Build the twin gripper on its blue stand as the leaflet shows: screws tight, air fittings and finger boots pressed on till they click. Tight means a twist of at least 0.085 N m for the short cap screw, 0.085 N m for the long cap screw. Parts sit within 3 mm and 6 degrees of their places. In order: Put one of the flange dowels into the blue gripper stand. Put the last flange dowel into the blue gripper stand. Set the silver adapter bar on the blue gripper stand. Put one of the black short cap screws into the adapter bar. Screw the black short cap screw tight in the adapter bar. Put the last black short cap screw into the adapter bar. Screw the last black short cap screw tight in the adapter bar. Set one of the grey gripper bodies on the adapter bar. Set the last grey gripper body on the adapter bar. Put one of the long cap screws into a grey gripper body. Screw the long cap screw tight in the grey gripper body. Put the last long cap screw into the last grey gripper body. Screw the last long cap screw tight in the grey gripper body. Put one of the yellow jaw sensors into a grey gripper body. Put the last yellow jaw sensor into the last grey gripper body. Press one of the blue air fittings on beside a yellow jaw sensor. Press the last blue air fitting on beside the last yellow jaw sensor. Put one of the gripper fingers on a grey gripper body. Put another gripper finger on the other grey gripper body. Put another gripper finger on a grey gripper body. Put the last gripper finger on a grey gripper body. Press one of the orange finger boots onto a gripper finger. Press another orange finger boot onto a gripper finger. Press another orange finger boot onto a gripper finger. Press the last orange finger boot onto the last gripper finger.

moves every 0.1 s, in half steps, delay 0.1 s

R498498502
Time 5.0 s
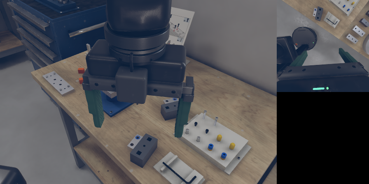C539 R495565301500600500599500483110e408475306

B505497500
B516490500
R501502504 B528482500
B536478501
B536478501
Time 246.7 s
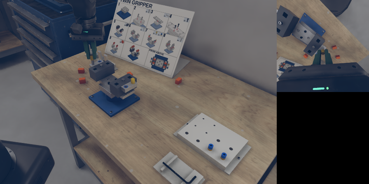C539 R451609431500600500400500505012e415488373

R498498498
hold
R498500498
R498514498
R498526498
R498522498
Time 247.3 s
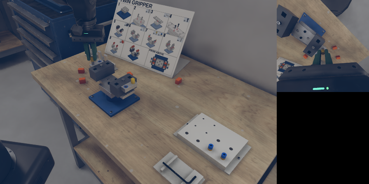C539 R451611430500600501400500505012e416488373

R498512498
hold
hold
R500502498500500500514
hold
hold
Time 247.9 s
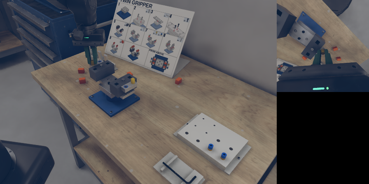C539 R451614431500600500400500505012e416490375

hold
hold
hold
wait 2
R498482498
R501462496
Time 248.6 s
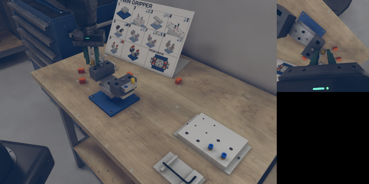C539 R451615430500600500400500505026e416490376

R512446488
R528442476500502500500
R548454458500504500500
R567472443498504500500
R576488434498504500500
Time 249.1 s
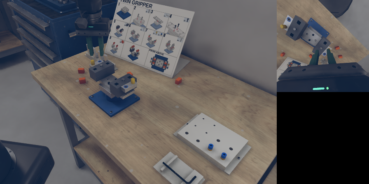C539 R460602424500600501400500507026e417485366

R578498432500506500500
R578506432500506500500
R576512432500506498500
R576518434500506498500
R576520434498506500500
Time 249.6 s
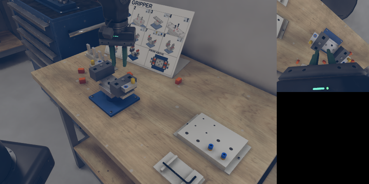C539 R482603405500600501401500512026e427484360

R576522434498506500500
R576522434500506498500
R576524434500506498500
R574526436500508498500
R572528436500508498500
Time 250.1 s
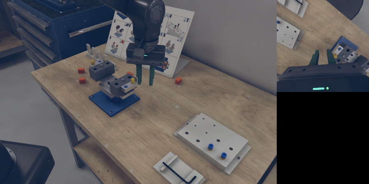C539 R504610387499600500402499518026e441488357

R574530436498506500500
R574532436498506500500
R572532438500506498500
R572532438500506498500
R572534438500506498500
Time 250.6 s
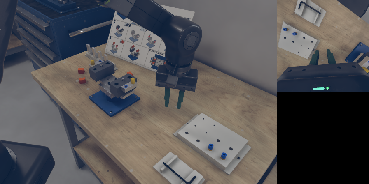C539 R525619370500600500403499524026e457496353

R572538438500506498500
R571538440
R569540441498504500500
R563542444498504500500
R546536460500504498500
